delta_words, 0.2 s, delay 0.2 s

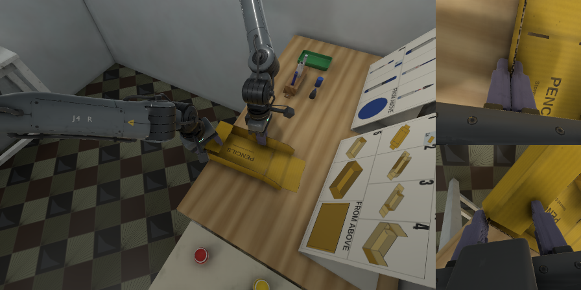R -45 585 367, 29 94 17, 82 -34 47, 57. L 135 617 412, 20 97 -14, -44 -4 -90, 5. Base. Camera 1445, -3 84 54, 100 4 0

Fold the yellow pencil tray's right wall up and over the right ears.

R right 7 down 11 away 4 tipnear 5 cw 1 tipleft 10 close 1 L left 1 tipaway 0 close 5 B500500500
